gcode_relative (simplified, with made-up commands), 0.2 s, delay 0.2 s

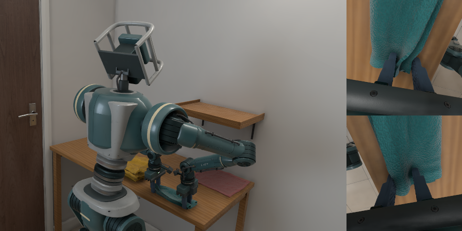R 334 -135 19, 13 2 -99, 99 4 13, 28. L 328 66 18, 15 1 -99, -99 -4 -15, 28. Base. Camera -679 -835 754, 75 62 -24, 65 -76 8

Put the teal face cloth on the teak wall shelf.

T1 G91 G1 X0.0 Y0.0 Z0.0 A0.0 B0.0 C0.0 S22.4
T2 G91 G1 X0.0 Y0.0 Z0.0 A0.0 B0.0 C0.0 S22.6
